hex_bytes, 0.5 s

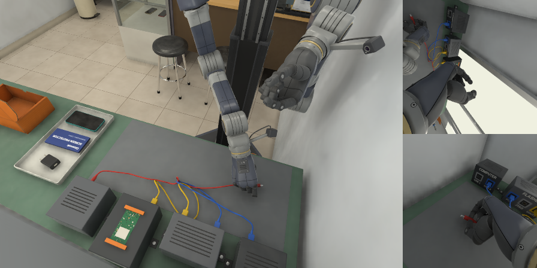R 199 686 318, 37 93 -3, -6 0 -100, 0, tips 17 37 105, 19 56 107, 7 45 63, -10 43 56, -22 42 51. L 135 264 311, -78 -28 -56, 3 -91 42, 8, tips 15 -30 124, 16 -64 125, 6 -44 74, -10 -41 66, -21 -40 59. Base. Camera 706, 2 78 62, 100 -3 0

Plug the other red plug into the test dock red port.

5BE79056366B7FDBE6FFF7FE7E18117FE8158138008067F47FD8028027FC80E7F17FD8047FE800800800EA2800800800800800800800800800800800800800800800800800800
